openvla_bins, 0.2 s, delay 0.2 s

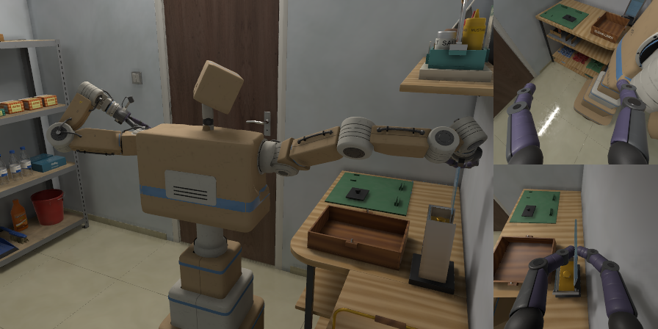R 629 1 1159, 39 32 86, 88 13 -45, 0, tips 0 -7 145, 0 7 146. L -413 -139 1630, 81 54 25, 13 25 -96, 126, tips 0 75 146, 0 -74 147. Base. Camera 1554, -1 -95 -33

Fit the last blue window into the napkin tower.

128 130 128 129 128 128 0 128 128 128 128 128 128 128 128 129 128 128 128 255 128 128 128 128 128 128 128 128 128
